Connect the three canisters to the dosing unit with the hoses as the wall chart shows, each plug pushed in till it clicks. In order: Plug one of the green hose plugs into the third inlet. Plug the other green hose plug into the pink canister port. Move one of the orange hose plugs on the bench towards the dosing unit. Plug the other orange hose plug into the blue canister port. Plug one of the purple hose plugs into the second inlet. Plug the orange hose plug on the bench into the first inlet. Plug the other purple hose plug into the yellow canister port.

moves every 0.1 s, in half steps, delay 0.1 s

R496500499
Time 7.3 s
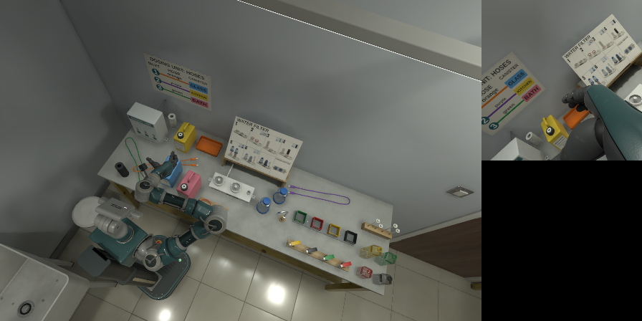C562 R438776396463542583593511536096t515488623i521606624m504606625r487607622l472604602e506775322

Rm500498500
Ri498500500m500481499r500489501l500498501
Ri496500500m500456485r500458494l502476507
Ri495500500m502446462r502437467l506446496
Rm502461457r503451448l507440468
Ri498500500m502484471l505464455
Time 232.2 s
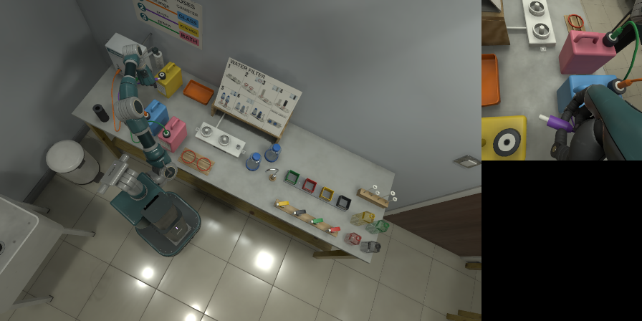C569 R421841482499592539537537415001t518536605i518560607m506545562r490543556l478542551e413782402

R519504486493522553500e569480511
R517502489493520553500e553490511
R516500493493518553500e549496516
R514498499495518554500e561496518
R515496502494518556500e566500521
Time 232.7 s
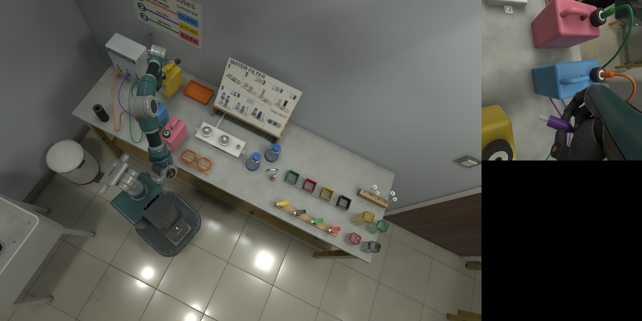C569 R424842480460583538498541409001t518536605i518560607m506545562r490543556l478542551e432776404

R512492507492518555500e563508526
R509490512493520553500e568512526
R504486521493522553500
R503482527491522552500e565524531
R499474538491524550500e548532538
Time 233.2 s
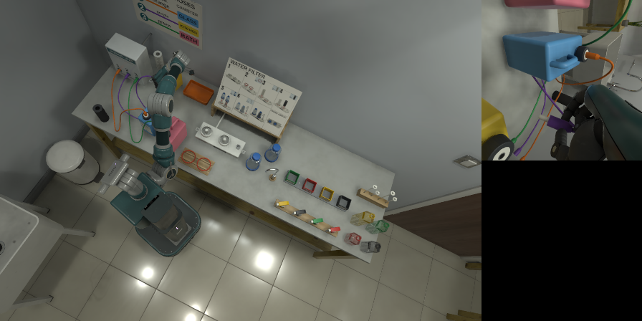C569 R425838485432559543464525410001t518536605i518560607m506545562r490543556l478542551e449779410

R493470549492524548500e543536538
R490470551491522541500
R489474549491520532500
R490484538495516522500
R492494527496512516500
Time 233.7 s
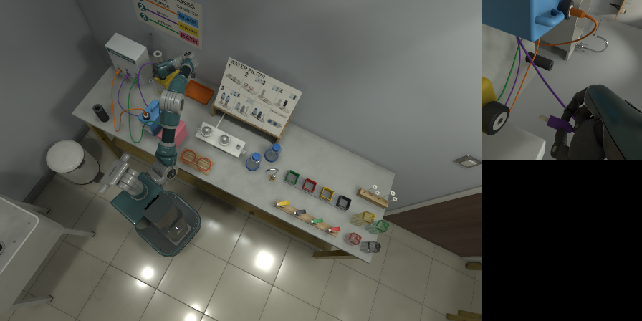C569 R423831498425540553444503417001t518536605i518560607m506545562r490543556l478542551e457786417

R495498513
R499498502500504504500
hold
hold
hold
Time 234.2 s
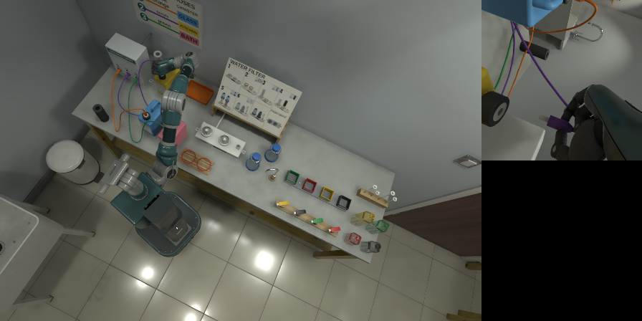C569 R423831500425537555441500419001t518536605i518560607m506545562r490543556l478542551e458787418

hold
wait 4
R510508503499500502500
R518518508
R522530510498500503500
R519534506497502505500
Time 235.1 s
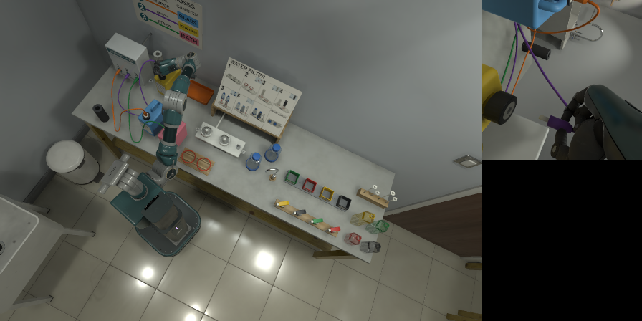C569 R425835502425537555441499419001t518536605i518560607m506545562r490543556l478542551e460791420

R514532503
R507524499
R501512498
hold
hold
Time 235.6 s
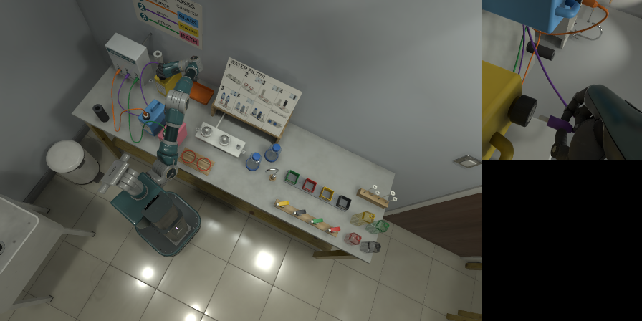C569 R427840503425536555440497420001t518536605i518560607m506545562r490543556l478542551e462794422

R500498496
hold
hold
hold
hold
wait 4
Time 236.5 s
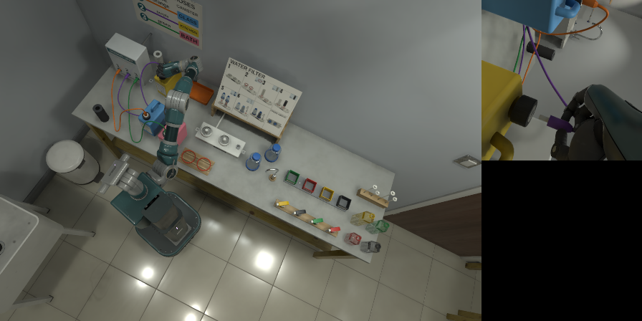C569 R427840503425536555440497420001t518536605i518560607m506545562r490543556l478542551e462794422

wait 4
R500500496
R500506496
R499510497498500499500
R499510497
R499508497
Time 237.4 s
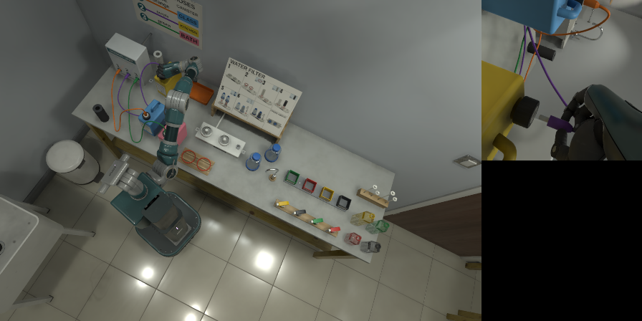C569 R427842503425537555440496420001t518536605i518560607m506545562r490543556l478542551e461794423

R500506496
R500506496
R500508496t503521487i505479485
R500508496
hold
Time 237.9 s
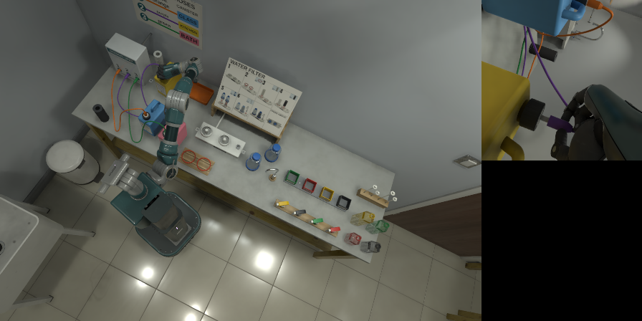C569 R427844503425537555440496420001t517536605i518560607m506545562r490543556l478542551e461795423

hold
R501502498
hold
R501504498498500499500
R500504500494500499500
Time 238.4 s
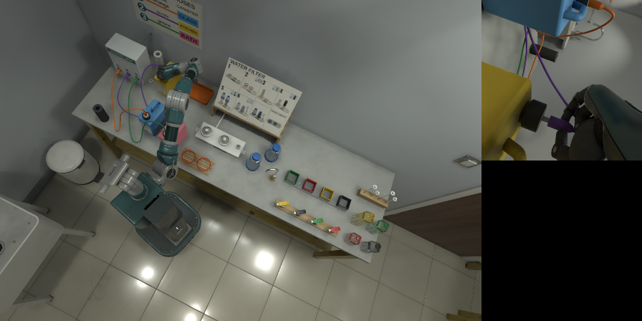C569 R427844503425537555440496420001t517536605i518560607m506545562r490543556l478542551e461795424

R500508500
R501512498
R502516497
R504518497499500502500
R504518497
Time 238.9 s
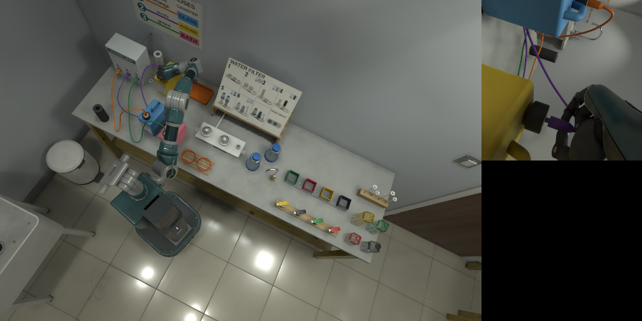C569 R427846503425539553440494420001t516536605i518560607m506545562r490543556l478542551e461797425

R503522499499500502500
R503522499
R504524500497502501500
R503524502i504480487
hold
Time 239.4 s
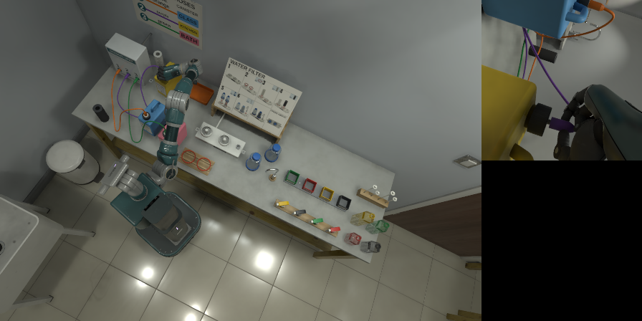C569 R427847503424537553441493420001t514536604i518560606m506545562r490543556l478542551e462798425

R502516501500500500500
hold
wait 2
R503510499
R503506499
R503506499
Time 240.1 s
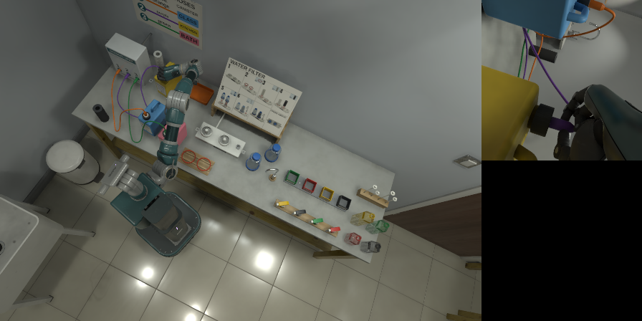C569 R427848503424538553441492420001t514537604i519560607m506545562r490543556l478542551e462798426

R503504499
hold
hold
hold
R501498498
R501490498
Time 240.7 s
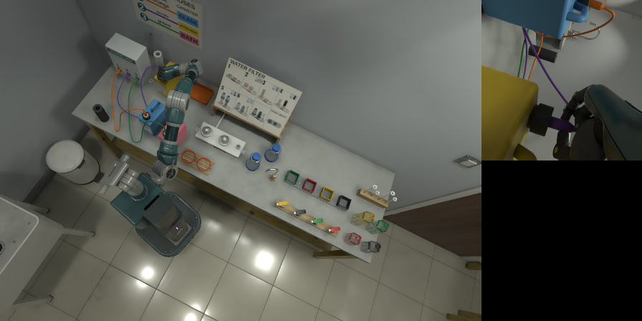C569 R427847503424538553440492420001t515536604i519560607m506545562r490543556l478542551e462798425

hold
hold
hold
R500496496t502516491i502484491
Rt501506497i501494497
Rt500499500i499500500
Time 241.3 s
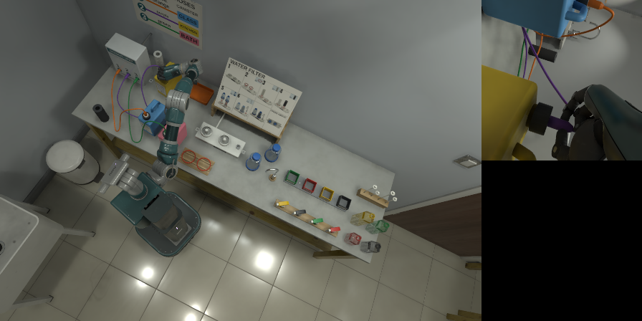C569 R427847503424538553440492420001t516536605i520560607m506545562r490543556l478542551e462797425

Rt500499500i499501500
Rt500498500i500501499
Rt500498500i500501499
Rt500494501i500504499m500499502r500499501l500499501
Rt500494501i498505500m500498506r500499502l501497503
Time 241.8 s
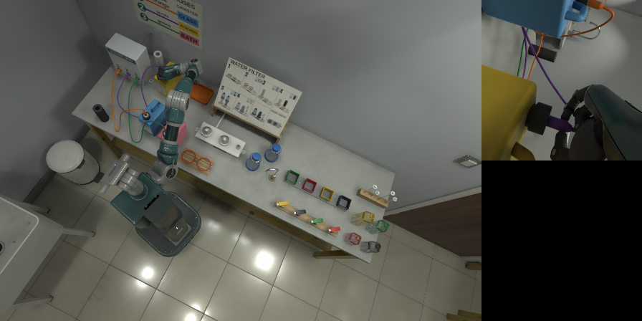C569 R427847503424538553440493420008t516532606i519564607m506545563r490543556l478542551e462797425

Rm500498507r500498506l500499504
Rt501498500i499501501m500499507r500499504l501498504
Rm500500506r500497504l501499505
Rr500498504
Rl500501503
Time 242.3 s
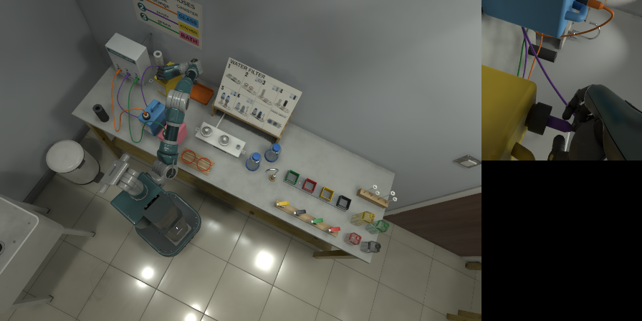C569 R427847503424538553440493420013t517527606i517567608m506543573r490540562l479539557e462797425

Rl500500502
Rm500500501r500501501
R503496495r500501501
R510488490500504500500r500501501
R517478482500508500500
R523466474500512500500
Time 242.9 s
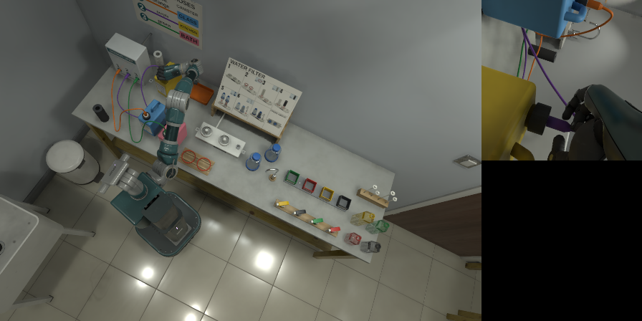C569 R428846502425538554439492421013t517527606i517567608m506543574r490540566l479539560e462794423

R529456468500516500500e492456466
R534446464500520500500e486448456
R533438461500522500500e475444450
R529430459500522500500e471448450
R522428460500518500500e474456451
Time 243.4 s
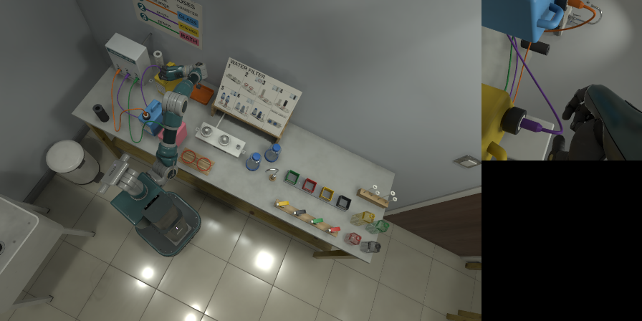C569 R436833495435538566427492432013t517527606i517567608m506543574r490540566l479539560e457780410

R514434467
R510444474
R506458481500500500500
R502470485
R500482488
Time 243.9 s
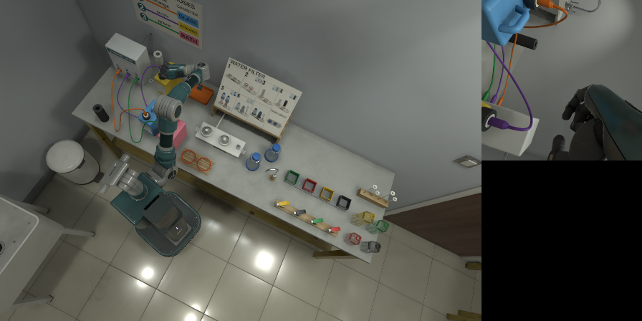C569 R440819488439538570423492437013t517527606i517567608m506543574r490540566l479539560e455774402

hold
hold
hold
hold
hold
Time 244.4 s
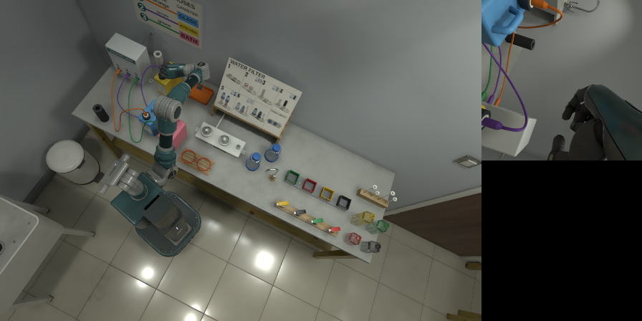C569 R439817487439538570423492437013t517527606i517567608m506543574r490540566l479539560e455773401

hold
hold
hold
hold
hold
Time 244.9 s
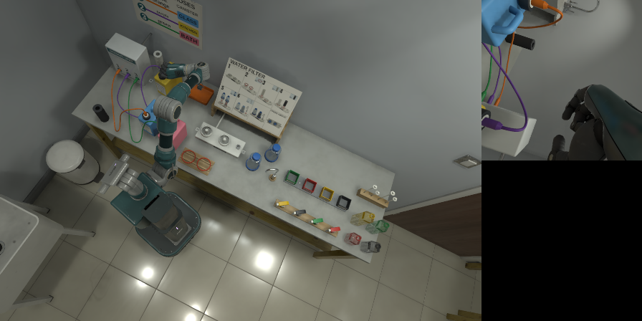C569 R439817487439538570423492437013t517527606i517567608m506543574r490540566l479539560e455773401

hold
hold
hold
hold
hold
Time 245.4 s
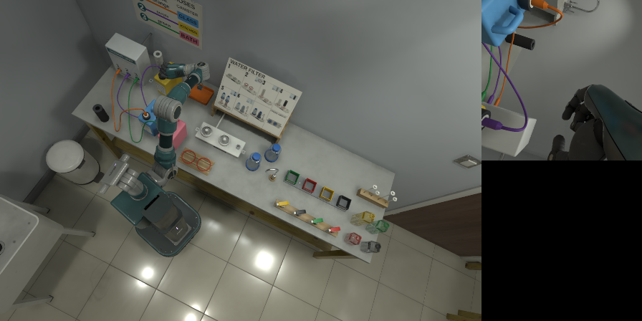C569 R439817487439538570423492437013t517527606i517567608m506543574r490540566l479539560e455773401

done
